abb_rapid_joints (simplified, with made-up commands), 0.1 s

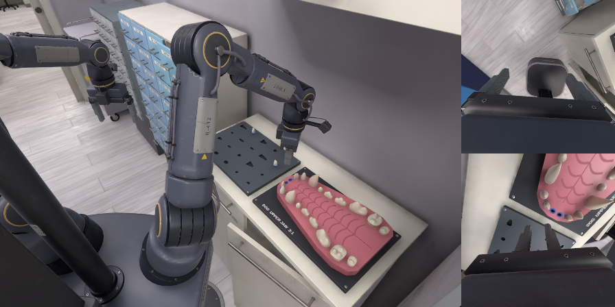R joints -22 31 -73 100 18 56 52, 380 -446 874, 0 0 -100, -97 25 0, 25. L joints -22 24 -5 93 -18 70 25, 456 134 955, 0 0 -100, 0 -100 0, 110. Torso joints 427. Base. Camera -257 -352 1454, 74 11 -66, 11 -99 -4
T_ROB_R: MoveAbsJ [-21.9,31.0,-72.6,99.9,18.4,56.0,51.6], v10, fine, tool0;
T_ROB_R: g_MoveTo 25.5;
T_ROB_L: MoveAbsJ [-22.1,24.3,-4.7,93.0,-18.3,70.0,25.0], v10, fine, tool0;
T_ROB_L: g_MoveTo 110.0;
Set_torso [427.1];
Set_base [0.0,0.0,0.0];

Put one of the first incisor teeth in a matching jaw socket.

T_ROB_R: MoveAbsJ [-24.1,35.0,-73.6,98.7,22.4,57.0,62.2], v200, fine, tool0;
Set_base [0.0,0.1,0.0];
